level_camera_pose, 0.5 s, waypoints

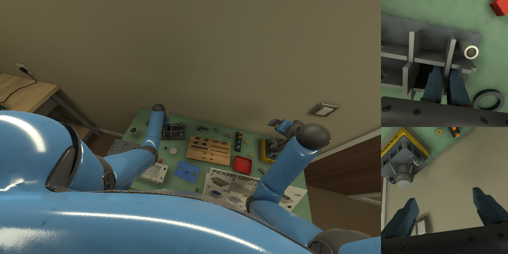R 405 518 307, 26 79 56, -77 -18 61, 94. L -191 857 517, 0 100 0, -100 0 -2, 15. Base. Camera 902, 0 85 53, 100 0 0
R601629327526579556423482561094 L452714379500600500400500498015 B500500500

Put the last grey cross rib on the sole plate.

L453710379499600500400499498021
